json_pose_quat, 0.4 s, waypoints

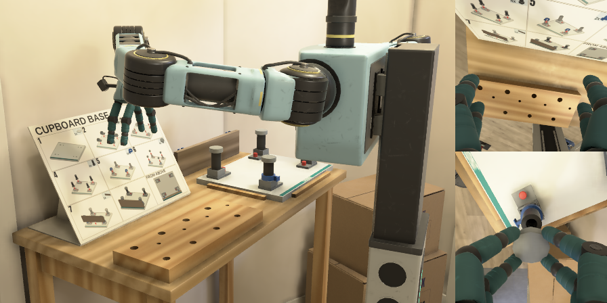R 233 -518 114, 0 0 -100, 84 -55 0, 23, tips 19 -19 130, 19 19 130, -19 19 130, -19 -19 131. L 513 122 208, 0 0 -100, 0 -100 0, 112, tips 19 66 131, 19 -66 131, -19 -66 131, -19 66 131. Base. Camera -196 1178 512, 39 -88 -27, -92 -40 0
{"right": {"position": [0.233, -0.518, 0.114], "rotation": [0.001, -0.880, -0.475, 0.000], "gripper": 0.023, "thumb": [0.019, -0.019, 0.130], "index": [0.019, 0.019, 0.130], "middle": [-0.019, 0.019, 0.130], "ring": [-0.019, -0.019, 0.131]}, "left": {"position": [0.513, 0.122, 0.208], "rotation": [0.001, -1.000, 0.000, 0.001], "gripper": 0.112, "thumb": [0.019, 0.066, 0.131], "index": [0.019, -0.066, 0.131], "middle": [-0.019, -0.066, 0.131], "ring": [-0.019, 0.066, 0.131]}, "base": [0.000, 0.000, 0.000]}

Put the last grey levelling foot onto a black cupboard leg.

{"right": {"position": [0.237, -0.513, 0.112], "gripper": 0.008, "thumb": [0.019, -0.010, 0.127], "index": [0.019, 0.002, 0.124], "middle": [-0.019, 0.002, 0.124], "ring": [-0.019, -0.001, 0.124]}, "left": {"rotation": [0.000, -1.000, 0.000, 0.001]}}
